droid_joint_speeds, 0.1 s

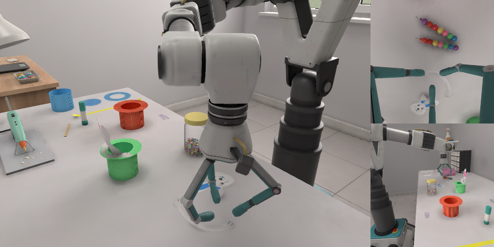R joints 84 -16 -89 44 -102 85 -69, 554 262 30, 0 0 -100, 65 -76 0, 39, tips 0 -26 168, 22 13 168, -22 13 167. Torso joints 263. Base. Camera 816 581 413, -46 -78 -42, -86 51 0

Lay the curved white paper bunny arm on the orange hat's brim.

[-0.08, 0.08, -0.04, 0.11, -0.05, -0.09, 0.24, 0.78, 0.000, 0.000, 0.000, 0.000, 0.000, 0.000, 0.000, 0.000, 0.000, 0.000, 0.000, 0.000, 0.00]
